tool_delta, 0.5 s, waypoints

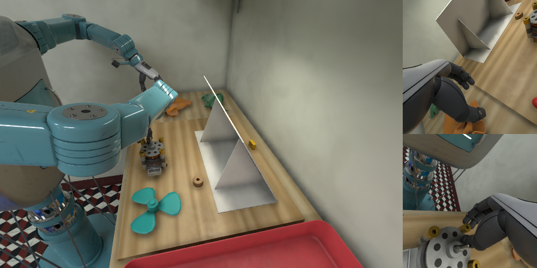R -205 436 547, 1 100 0, -85 0 53, 20, tips 9 30 124, 24 65 125, 6 65 125. L -221 380 827, 0 100 0, -98 0 20, 53, tips 15 -13 124, 24 -80 125, 6 -81 125. Base. Camera 547, 0 60 80, 100 -1 0

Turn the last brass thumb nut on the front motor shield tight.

R500502500500501465502t507498501i500499500m500499500 L500500500500500500499t500500500i500500500m500501500 B500500500
